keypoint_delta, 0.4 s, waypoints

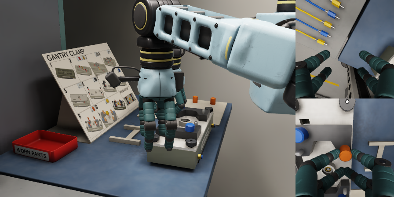R 55 267 815, -2 100 7, -94 -4 33, 14, tips 19 -14 129, 19 16 130, -19 4 126, -19 -5 126. L 16 222 540, 0 100 0, -12 0 99, 52, tips 18 34 131, 19 -34 131, -19 -34 131, -19 34 131. Base. Camera 370, 0 26 96, 100 0 0

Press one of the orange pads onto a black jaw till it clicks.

R499502499506499501497499504t500497500i500504500m500503500r500497500 L499500500500500504501500495t500500500i500500500r500501500 B500500500
